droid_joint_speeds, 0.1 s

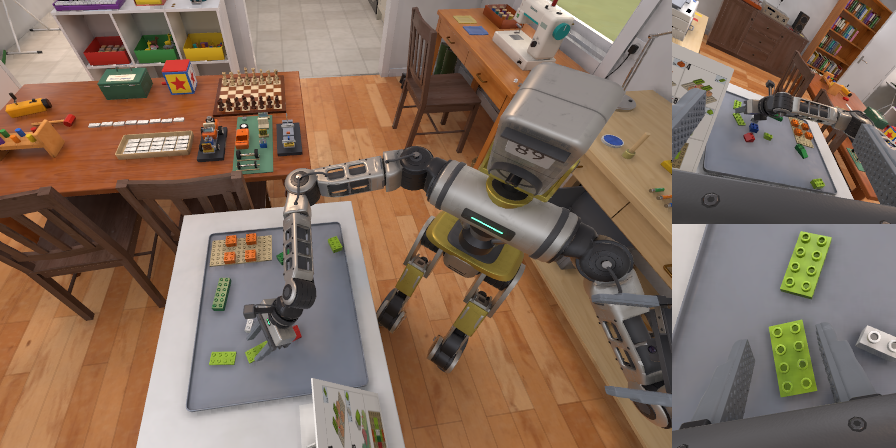R joints 77 50 -89 92 -138 68 76, 597 -307 55, 59 -25 -77, -38 -92 0, 47. L joints 37 48 27 131 -68 78 20, 329 213 431, 49 -87 -7, -81 -49 32, 110. Torso joints 355. Base. Camera 676 -11 869, -49 -36 -79, -61 79 2

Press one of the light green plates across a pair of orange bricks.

[0.00, 0.00, 0.00, 0.00, 0.00, 0.00, 0.00, 0.57, 0.00, 0.00, 0.00, 0.00, 0.00, 0.00, 0.00, 0.00, 0.000, 0.000, 0.000, 0.00]
